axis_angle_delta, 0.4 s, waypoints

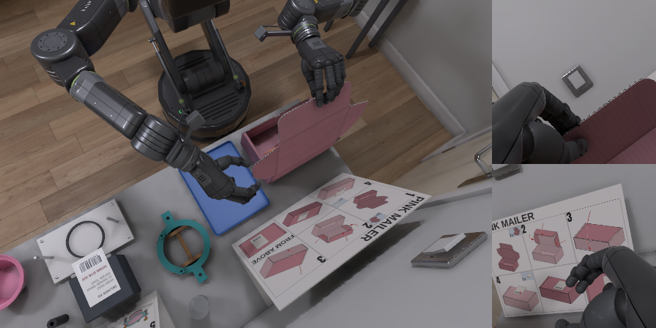R 706 -225 230, 15 80 -57, 98 -19 0, 40, tips 15 20 124, 23 74 125, 6 75 125, -10 40 66, -22 39 59. L 640 -2 289, 79 -16 -59, -57 14 -81, 0, tips 16 -39 124, 22 -55 127, 4 -53 124, -13 -48 122, -28 -50 109. Base. Camera 822 -371 851, -22 23 -95, 50 86 9

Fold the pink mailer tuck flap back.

right position: 0.1 0.0 0.0; rotation: 0.37 0.91 -0.20 0.1; gripper: 3.9; thumb: 0.0 0.0 0.0; index: 0.0 -0.1 0.0; middle: 0.0 0.0 0.0; ring: 0.0 -0.1 0.0; little: 0.0 -0.1 0.0
left position: -1.3 0.0 -2.6; rotation: 0.10 -0.99 -0.03 16.3; gripper: 0.0; thumb: 0.0 -1.2 -0.4; index: -0.1 1.1 -0.4; middle: 0.0 0.0 0.0; ring: 0.0 0.2 -0.1; little: 0.0 0.0 0.1
base: 0.0 0.0 0.0
